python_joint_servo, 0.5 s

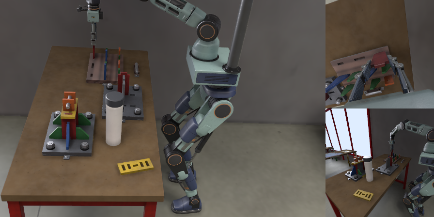R joints 20 65 -26 51 25 69 -42, 603 -345 881, -1 -1 -100, 1 -100 1, 56. Torso joints 363. Base. Camera 456 1716 1839, -12 -82 -56, -99 8 10
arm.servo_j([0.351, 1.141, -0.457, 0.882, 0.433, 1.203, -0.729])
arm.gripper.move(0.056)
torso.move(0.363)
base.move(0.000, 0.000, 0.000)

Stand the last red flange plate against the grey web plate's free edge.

arm.servo_j([0.255, 0.983, -0.471, 1.054, 0.408, 1.194, -0.682])
arm.gripper.move(0.047)
